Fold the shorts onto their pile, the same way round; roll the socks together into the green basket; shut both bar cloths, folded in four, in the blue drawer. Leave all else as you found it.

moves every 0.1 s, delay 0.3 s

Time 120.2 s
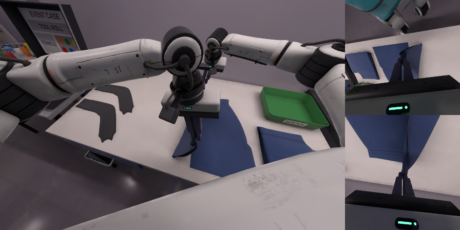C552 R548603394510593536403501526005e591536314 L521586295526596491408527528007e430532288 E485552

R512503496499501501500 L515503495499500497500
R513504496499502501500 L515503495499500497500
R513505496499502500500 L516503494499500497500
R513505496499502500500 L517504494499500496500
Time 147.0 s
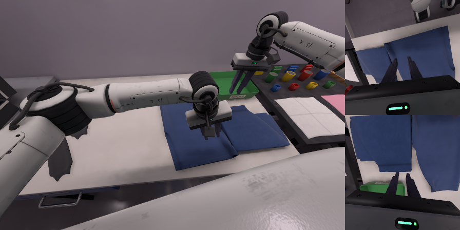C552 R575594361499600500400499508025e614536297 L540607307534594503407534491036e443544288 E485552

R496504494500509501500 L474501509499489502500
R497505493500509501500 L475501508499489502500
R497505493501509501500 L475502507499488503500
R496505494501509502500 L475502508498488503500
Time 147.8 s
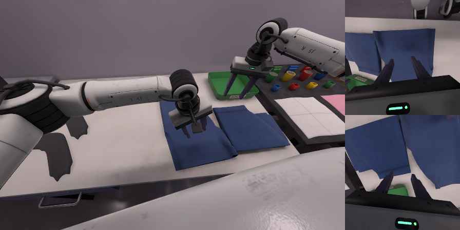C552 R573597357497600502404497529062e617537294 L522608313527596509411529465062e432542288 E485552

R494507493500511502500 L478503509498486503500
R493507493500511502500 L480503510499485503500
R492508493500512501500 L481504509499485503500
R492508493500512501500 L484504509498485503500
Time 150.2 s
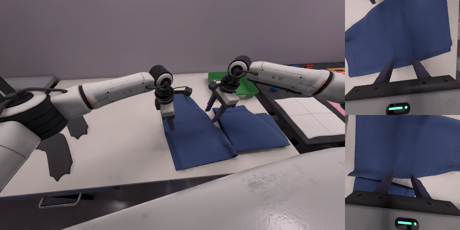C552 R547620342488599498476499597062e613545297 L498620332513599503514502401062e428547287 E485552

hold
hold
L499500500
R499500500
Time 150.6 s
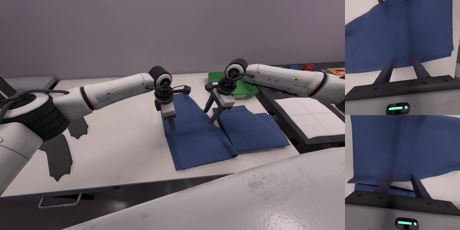C552 R545621342487599497481500598062e613545298 L498621332513599503520501402062e428548287 E485552

R498500500 L499500500 B500500498
R498500501 L499500500 B500500496
R499500501500499500500 L498500499 B500500495
R497500501 L497500499500499500500 B500500494
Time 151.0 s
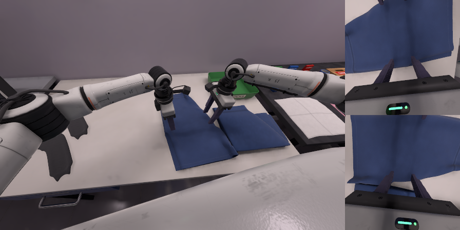C552 R545621342487599497481500598062e613545298 L498621332513599503520501402062e428548286 E485552

R495499501500499500500 L496500500 B500500492
R494499502500499500500 L495500500500498500500 B500500491
R494500503500498500500 L494500500e494503498 B500500489
R492500503500498500500e493498506 L492500500500498500500e493504498 B500500488
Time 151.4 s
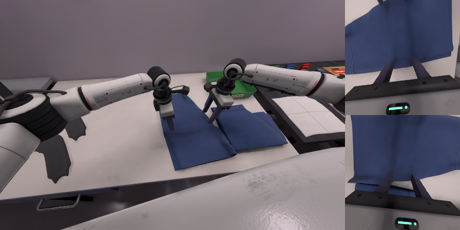C552 R543621342487599497479500598062e612546299 L496621332513599504520501402062e426548286 E485552

R491500503500498500500 L491501499499498500500 B500500487
R489500503500498500500 L490500499500498500500 B500500486
R488501503500497500500 L489500499500497500500 B500500485
R487500503500497500500 L488500499500497500500 B500500484
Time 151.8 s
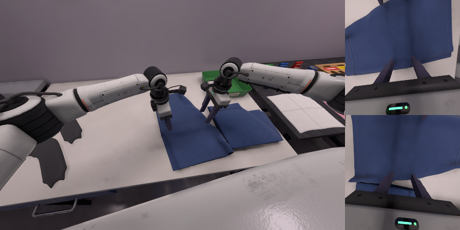C552 R540621344487599497477500597062e609545301 L493621332513599504523500403062e424549285 E485552

R486500503500497500500 L488500498500497500500 B500500482
R486500504500497500500 L487500498500497500500 B500500481
R485500504500497500500 L486500498500497500500 B500500481
R482500503500496500500 L485500498500496500500 B500500480
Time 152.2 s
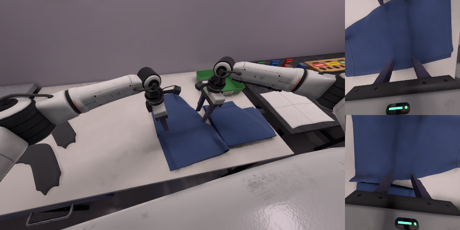C552 R535621345487599496473500596062e605546305 L489621332513599504527501404062e419549284 E485552

R481500503500496500500 L484500497499496500500 B500500479
R482500503500496500500 L484500497499496500500 B500500478
R482500504500496500500 L483500497500496500500 B500500478
R480500503501496500500 L483500496500496500500 B500500477
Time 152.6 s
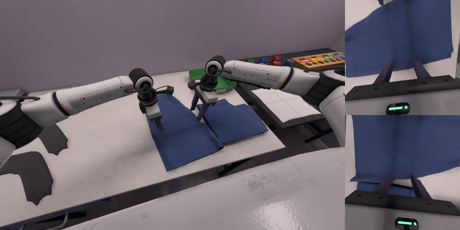C552 R528621346488599495468501595062e599547309 L482621331513599505532501405062e414549281 E485552

R479500502501495500500 L482500495500495500500 B500500477
R479500502500495500500 L482500495500495500500 B500500476
R478500502500496501500 L482500495500495500500 B500500476
R478500502500496501500 L482500495500496500500 B500500476
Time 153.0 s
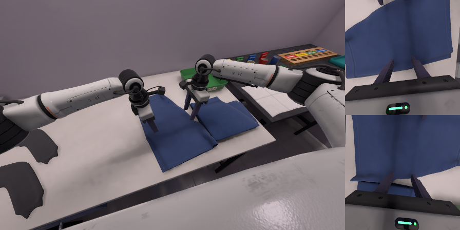C552 R518621348488599495461500592062e590548313 L474621329513599506539500408062e406549278 E485552

R477500502500495500500 L481500494500495500500 B500500476
R477500501500495500500 L481500493499495500500 B500500476
R477500500500495500500 L481500493499495500500 B500500475
R478500500501495500500 L481500493500495500500 B500500475
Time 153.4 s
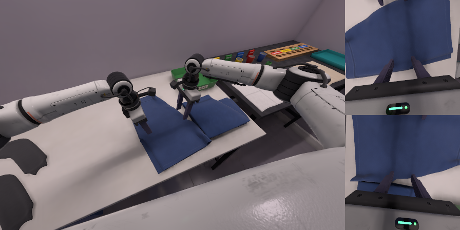C552 R508621349488599493454501589062e581549316 L465621326513599507546501411062e399549274 E485552

R478500500501495500500 L482500492500496501500 B500500476
R477499499500495500500 L482500492500495500500 B500500477
R477500499500495500500 L481501492500495500500 B500500477
R477500498500495500500 L482501491499495500500 B500500477
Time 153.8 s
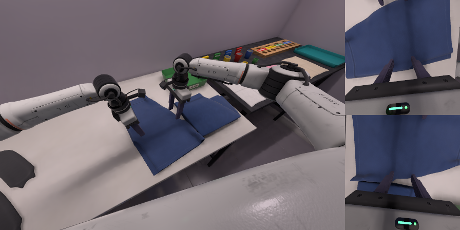C552 R498621348489599493447500585062e572549318 L457621323512599508552501415062e392548269 E485552

R478500498500496500500 L483500491499495500500 B500500478
R479500498500496501500 L483500492500496500500 B500500478
R480500497501495501500 L484500491500496500500 B500500479
R480500497501495500500 L485500491500496500500 B500500480
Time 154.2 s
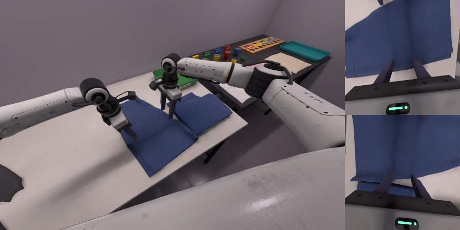C552 R488621348490599491441501581062e562549319 L449621319511599508559500419062e386548263 E485552

R480500497500496500500 L485500491500496500500 B500500481
R481500497500496500500 L485500491500496500500 B500500482
R482500497500496500500 L486500492499496501500 B500500483
R483500496500497500500 L488500492499496500500 B500500484
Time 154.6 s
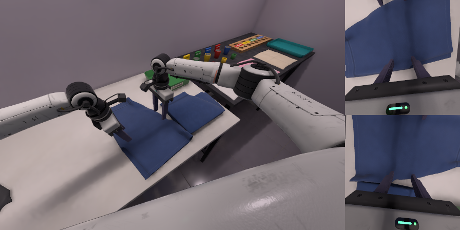C552 R480621347490599491436500577062e555549320 L443621316511599510563500422062e382548258 E485552

R485500496500497500500 L489500492500496500500 B500500484
R485500496501497500500 L489500492500497500500 B500500486
R486500497501497500500 L490500493500497500500 B500500487
R487500497500497500500 L490500493500497500500 B500500488
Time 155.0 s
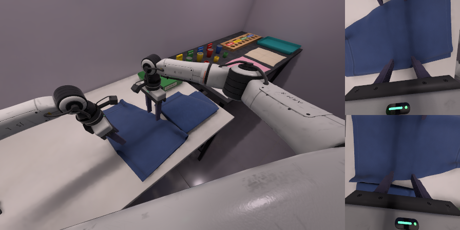C552 R473621345490599490432501574062e547549319 L437621312510599510568500427062e378547252 E485552

R488499497500497501500 L491500493500497500500 B500500490
R489499497500497501500 L492500494 B500500491
R490500497500498500500 L493500495500498500500 B500500492
R492500497500499500500 L495500495499498500500 B500500494
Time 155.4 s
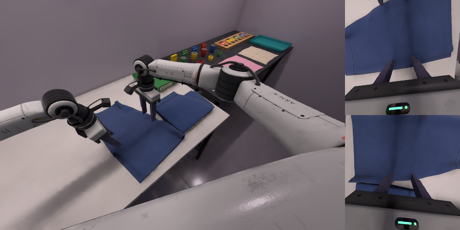C552 R466621343491599490428500570062e540549317 L433621308510599511572500430062e374547247 E485552

R493500498500498500500 L495500496499498500500 B500500496
R495500499 L495500497 B500500497
R496500498 L497500497500499500500
R497500499 L498500498
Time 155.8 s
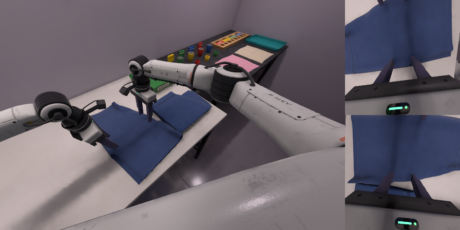C552 R463621342491599490427500568062e536549316 L430621307510599510573500432062e373547245 E485552

R497500499500499500500 L498500499
hold
hold
hold
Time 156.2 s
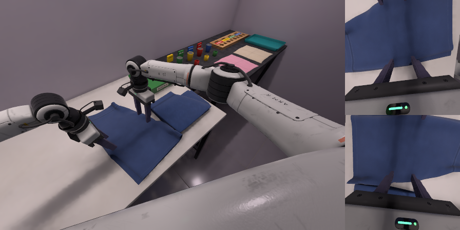C552 R461621342491599490426500567062e534549316 L429621306509599510574500433062e372546243 E485552

E506500
E526498
E553495
E573492
E571492
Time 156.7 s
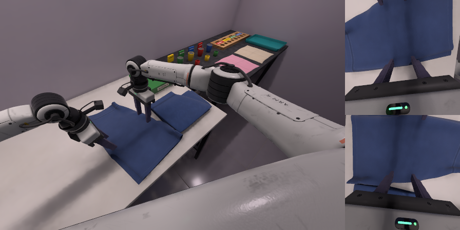C552 R464621343491599490428500569062e536549314 L431621308510599510572500431062e373546247 E487552

E549495
hold
hold
hold
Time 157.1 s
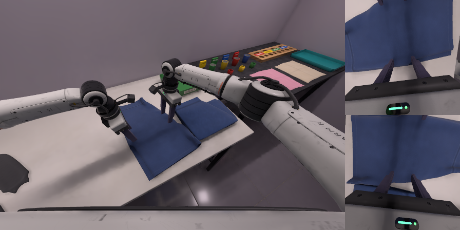C550 R494621347488599492448500585062e557549301 L453621322512599507552500414062e381547279 E502550

hold
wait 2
R501504500 L500504500
R501508500501500499500 L501509500499500501500
R501511501501501498500 L501511501499500502500
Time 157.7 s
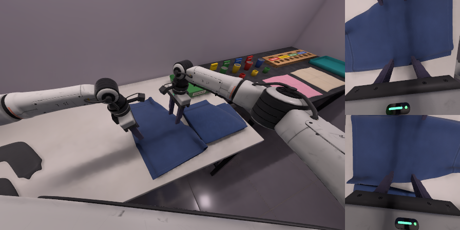C550 R501621347488599493453500588062e560549298 L458621325512599506547500412062e384547285 E505550

R501512501501501498500 L501512501
R502513501 L501513501499501502500
R502513500501500499500 L501513501
R502511500501500498500 L502511501499500501500
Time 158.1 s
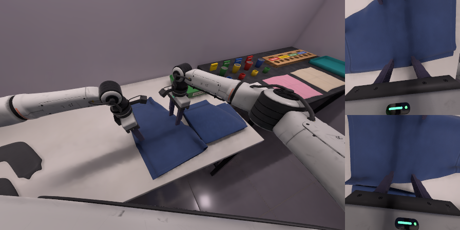C550 R501625348490599494453500589062e560550298 L458625325511599506547500412062e385548286 E505550

R501509501 L501509500500500501500
R500505501 L500505500500500501500
R500502500 L500502500
hold
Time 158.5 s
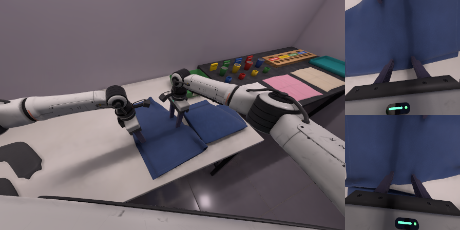C550 R502630348492600495454500589062e559552297 L459630325509600504546499411062e387551288 E505550

hold
R501501500 L500501500
R501503500 L500503500
R500504500 L500504500
R499504500 L500503500
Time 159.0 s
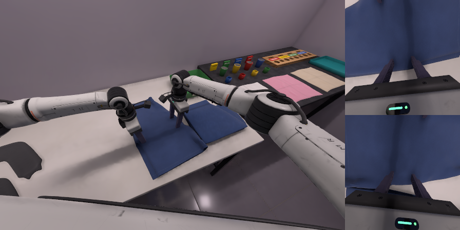C550 R502631348492600495454500589062e558553297 L459631325508600504546500411062e388551288 E505550

R500503500 L500503500
R500502500
R500501500 L500501500
hold
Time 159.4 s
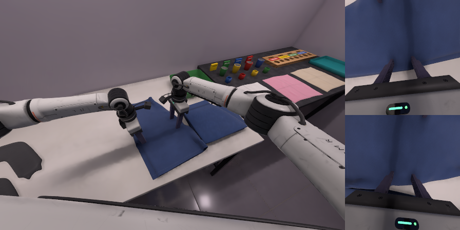C550 R502633348492600495454501589062e558554297 L459633325508600504546500411062e388552288 E505550

hold
L500501500
R500501500 L500502500
R500502500
L500502500
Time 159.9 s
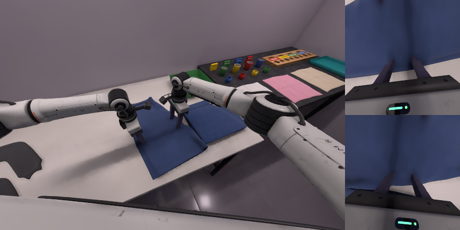C550 R502633348492600495454500589062e558554297 L459633325508600504546500411062e388552288 E505550

hold
R499502500 L501502500
R499503500
L500502500
hold
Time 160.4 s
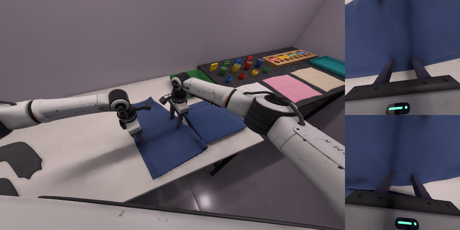C550 R502634348492600495454500589062e558554297 L459634325508600504546500411062e388552288 E505550

hold
R500503500500500500490 L500502500500500500490
R500503500500500500490 L500503500500500500490
R500503499500500500490 L500503500500500500490
hold
R500503500500500500495
L500503500500500500495
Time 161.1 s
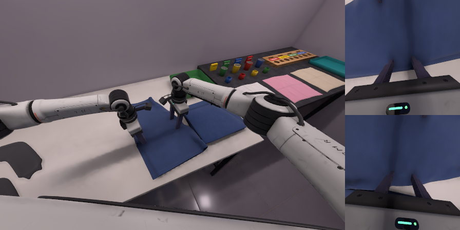C550 R502634348492600496454500589056e557554297 L459634326508600504546500411062e388552289 E505550

hold
hold
hold
hold
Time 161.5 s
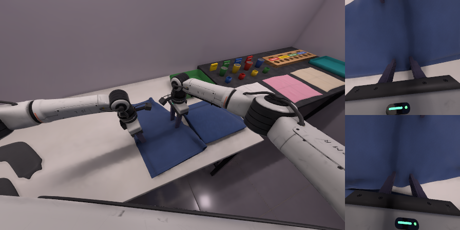C550 R502634348493600496453500589047e558554297 L459634326508600504546500411047e389553289 E505550

R500503500499501500490 L500503500500500500490
R500503500499501500490 L500503500500500500490
R500503500500500500490 L499503500499500500496
hold
R500502500500500500490
R500502500499500500495
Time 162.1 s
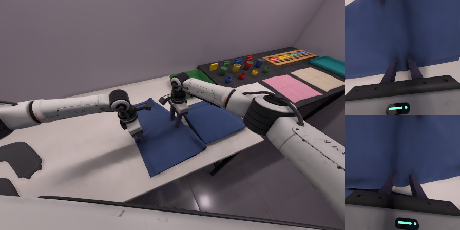C550 R502634348493600496454500589047e557554297 L459634326508600504546500411034e389553289 E505550

R501503500
hold
hold
hold
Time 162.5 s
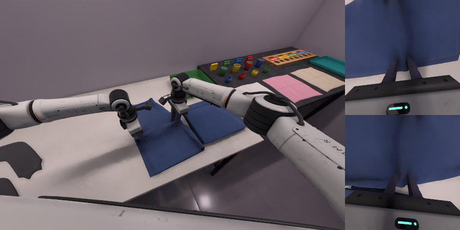C550 R502634348493600496454500589032e557554297 L459634326508600504546500411034e389553289 E505550

hold
hold
R500503500500500500490 L500503500500500500490
R500503500500500500490 L500503500500500500490
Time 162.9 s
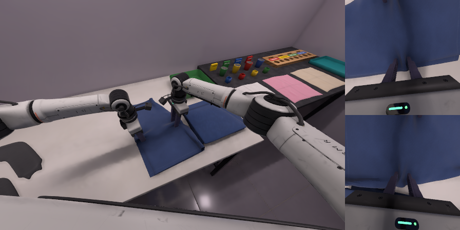C550 R502634348493600496454500589033e557554297 L459634326508600504546500411034e389553289 E505550

R500503500500500500490 L499504500500500500490
R500503500500500500490
R501503500 L499503500500500500495
hold
L499504500
hold
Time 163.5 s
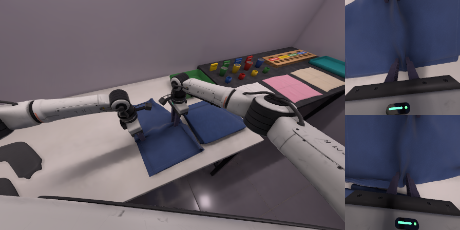C550 R501634348492600496453500589023e557554297 L459634326508600504546500411025e389553289 E505550

hold
hold
R500504500499501500490 L499504500499500500490
R500504500499501500490 L499504500499500500490
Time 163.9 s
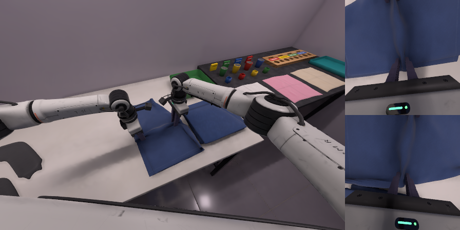C550 R501634348492600496453500588020e558554297 L459634326508600505546501411021e389553289 E505550

R500504500500500500494 L499504500499499500490
R501503500500500500494
R501503500499500500494 L499504500500500500492
L498504500500500500494
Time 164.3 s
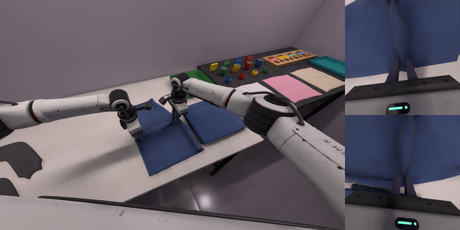C550 R501634348492600496454500589012e557554297 L459634326508600504546500411021e389553289 E505550

L498504500
R500503501500500500495
hold
L499505500
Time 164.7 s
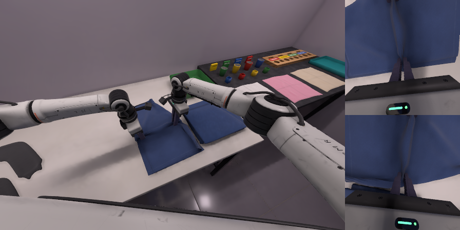C550 R502634348492600496454500589010e557554297 L459634326508600504546500411008e388553289 E505550

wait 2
R500502500
L499504500
R500503501
hold
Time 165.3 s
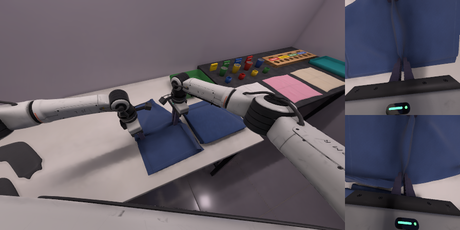C550 R502634348492600496454500589008e557554297 L459634326508600504546500411008e388553289 E505550

hold
hold
L499505500
hold
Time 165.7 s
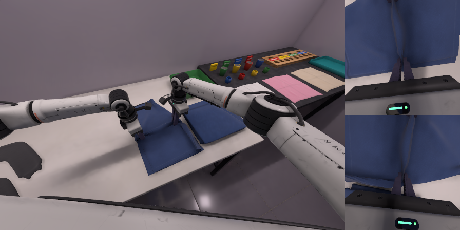C550 R502634348492600496454500589008e557554297 L459634326508600504546500411008e388553289 E505550

hold
hold
L499504500
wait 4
L499505500
hold
hold
L499504500
hold
hold
hold
L499505500
hold
hold
L499504500
hold
hold
hold
L499505500
hold
hold
L499504500
hold
hold
L499505500
hold
hold
L499504500
hold
hold
hold
L499505500
hold
hold
R500498500 L498500500
R500494500 L497495499
R499490500 L498491499
R499488500500500501500 L498488499
R500487500 L498487500
R500487500 L499487500
R499487500 L499487500
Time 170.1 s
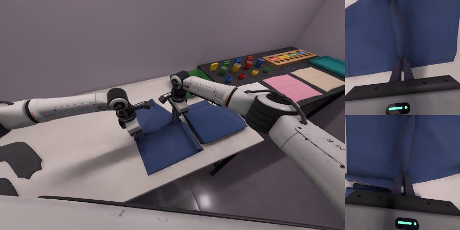C550 R501631348492600496454500589007e558553297 L459632325508600504546500411008e388552288 E505550

R499486500499500501500 L498486500
R500485500500501501500 L499485500501501500500
R500485500502501501500 L499485500502501500500
R499485500502500501500 L499485500502500501500
